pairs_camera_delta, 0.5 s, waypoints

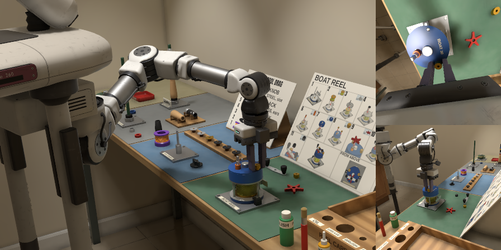R 190 108 1624, 7 95 32, 90 -20 40, 22. Camera 744, -8 -95 -31

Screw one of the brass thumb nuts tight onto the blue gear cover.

position x=+0 y=+0 z=+0 rotation rx=+0.0 ry=+0.3 rz=+0.1 grip=-22
